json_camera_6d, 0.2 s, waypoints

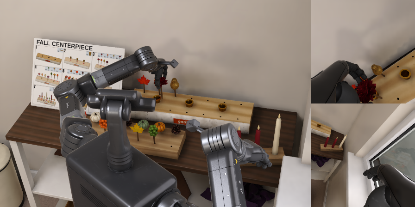R 218 177 1321, 6 77 64, 72 -47 51, 96, tips 15 -12 123, 21 106 124, 4 106 125, -13 107 122, -28 104 102. L 20 -92 2078, 8 72 69, -26 68 -69, 50, tips 15 -14 124, 24 -79 125, 6 -78 125, -10 -43 56, -22 -42 51. Base. Camera 1446, -6 -77 -63
{"right": {"position": [0.218, 0.177, 1.321], "rotation": [-0.694, -0.427, 0.580, 0.718, -0.474, 0.509], "gripper": 0.096, "thumb": [0.015, -0.012, 0.123], "index": [0.021, 0.106, 0.124], "middle": [0.004, 0.106, 0.125], "ring": [-0.013, 0.107, 0.122], "little": [-0.028, 0.104, 0.102]}, "left": {"position": [0.020, -0.092, 2.078], "rotation": [0.964, 0.124, -0.236, -0.256, 0.680, -0.687], "gripper": 0.050, "thumb": [0.015, -0.014, 0.124], "index": [0.024, -0.079, 0.125], "middle": [0.006, -0.078, 0.125], "ring": [-0.010, -0.043, 0.056], "little": [-0.022, -0.042, 0.051]}, "base": [0.000, 0.000, 0.000]}

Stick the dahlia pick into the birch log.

{"right": {"position": [0.218, 0.177, 1.321], "rotation": [-0.694, -0.427, 0.580, 0.718, -0.473, 0.510], "gripper": 0.096, "thumb": [0.015, -0.012, 0.123], "index": [0.021, 0.106, 0.124], "middle": [0.004, 0.106, 0.125], "ring": [-0.013, 0.107, 0.122], "little": [-0.028, 0.104, 0.102]}, "left": {"position": [0.077, -0.107, 2.097], "rotation": [0.964, 0.125, -0.236, -0.256, 0.686, -0.681], "gripper": 0.035, "thumb": [0.016, -0.024, 0.124], "index": [0.024, -0.074, 0.125], "middle": [0.006, -0.073, 0.124], "ring": [-0.011, -0.043, 0.056], "little": [-0.022, -0.042, 0.051]}, "base": [0.000, 0.000, 0.000]}
